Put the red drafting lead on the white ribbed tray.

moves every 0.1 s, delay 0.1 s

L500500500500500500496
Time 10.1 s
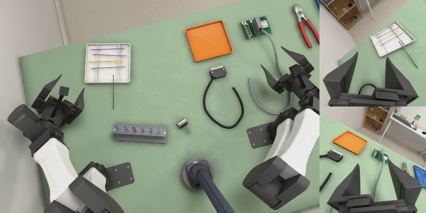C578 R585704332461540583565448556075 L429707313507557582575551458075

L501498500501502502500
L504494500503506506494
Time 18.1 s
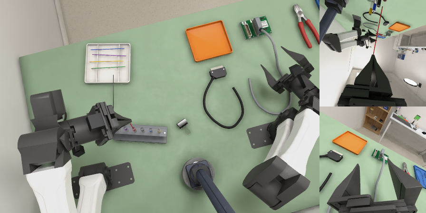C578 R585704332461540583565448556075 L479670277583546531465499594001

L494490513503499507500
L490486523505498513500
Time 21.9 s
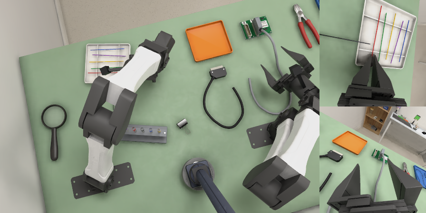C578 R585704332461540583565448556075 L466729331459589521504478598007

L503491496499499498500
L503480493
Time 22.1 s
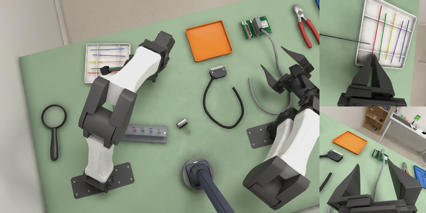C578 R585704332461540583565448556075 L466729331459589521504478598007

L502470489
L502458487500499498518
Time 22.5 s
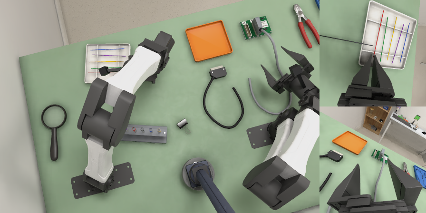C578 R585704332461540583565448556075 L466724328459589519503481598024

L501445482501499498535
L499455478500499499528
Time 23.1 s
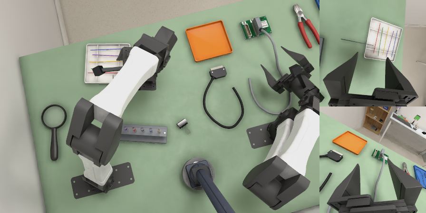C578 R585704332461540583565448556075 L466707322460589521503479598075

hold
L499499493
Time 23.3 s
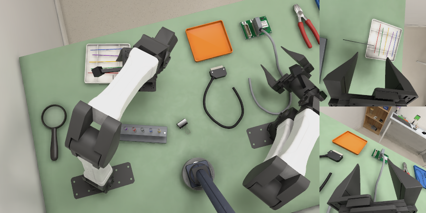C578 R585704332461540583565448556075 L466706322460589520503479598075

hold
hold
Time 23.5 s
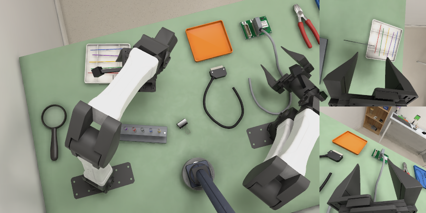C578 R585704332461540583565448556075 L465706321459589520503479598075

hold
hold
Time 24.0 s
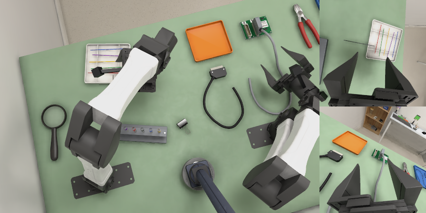C578 R585704332461540583565448556075 L465706321459589520503480598075

done
